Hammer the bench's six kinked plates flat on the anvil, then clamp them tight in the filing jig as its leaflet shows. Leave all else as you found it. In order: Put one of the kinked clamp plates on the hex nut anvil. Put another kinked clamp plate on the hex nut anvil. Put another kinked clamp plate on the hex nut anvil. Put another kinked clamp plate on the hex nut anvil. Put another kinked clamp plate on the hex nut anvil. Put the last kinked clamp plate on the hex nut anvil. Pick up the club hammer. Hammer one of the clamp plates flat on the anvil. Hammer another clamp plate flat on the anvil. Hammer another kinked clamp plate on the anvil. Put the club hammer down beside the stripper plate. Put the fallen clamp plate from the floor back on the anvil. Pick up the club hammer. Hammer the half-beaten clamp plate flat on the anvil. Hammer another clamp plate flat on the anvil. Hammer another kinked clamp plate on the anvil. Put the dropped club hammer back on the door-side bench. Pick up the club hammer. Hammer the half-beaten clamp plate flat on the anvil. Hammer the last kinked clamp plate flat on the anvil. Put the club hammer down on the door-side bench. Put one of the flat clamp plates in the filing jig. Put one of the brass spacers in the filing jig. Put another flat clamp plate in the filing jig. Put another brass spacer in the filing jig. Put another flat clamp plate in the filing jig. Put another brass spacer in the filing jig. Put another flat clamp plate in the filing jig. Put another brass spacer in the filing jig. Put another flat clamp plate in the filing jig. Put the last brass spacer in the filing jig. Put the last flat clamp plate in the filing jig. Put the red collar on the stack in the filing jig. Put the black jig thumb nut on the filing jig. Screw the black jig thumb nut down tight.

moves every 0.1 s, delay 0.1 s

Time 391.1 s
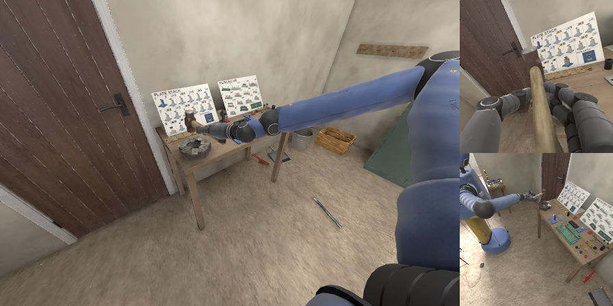C538 R467591409428532561569540560012t500484675i515521678m485515678e634521358 E486538

R497495493e504513500
Re505513500
R499495498504499504500
hold
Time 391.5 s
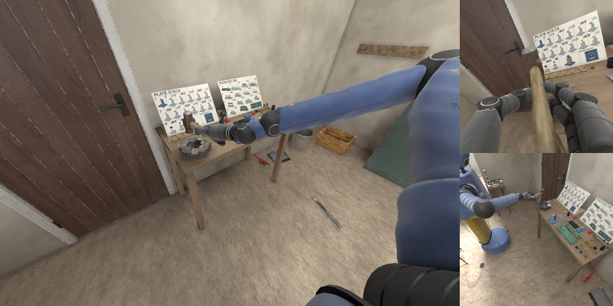C538 R467591408427531561568540561012t500484675i515522678m485515678e634521357 E486538

R499496498505500505500
hold
R499496498
R498494498
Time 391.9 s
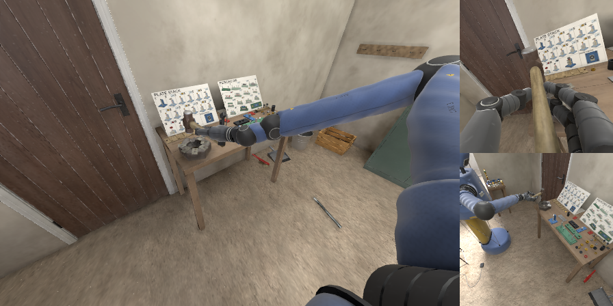C538 R467591408427529562568540561012t500484675i515522678m485515678e635524357 E486538

R495494496505502501500
R495505493505503499500e487497508
R507562483498502492500e485513513
R519604476491501488500e492533514
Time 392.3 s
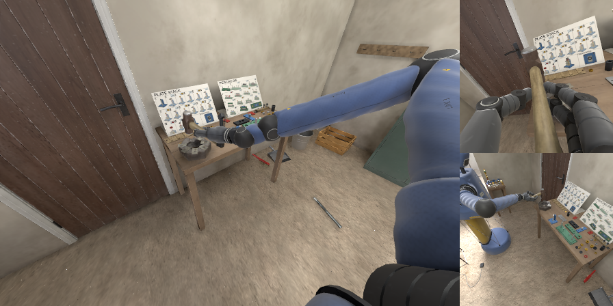C538 R467599406431534564572536560011t500484675i515521678m485514677e629521361 E486538

R507531492499501498500e503523504
R484416515512500512500e511491490
R481405516512500512500e510481489
R490461501506500506500e508501496
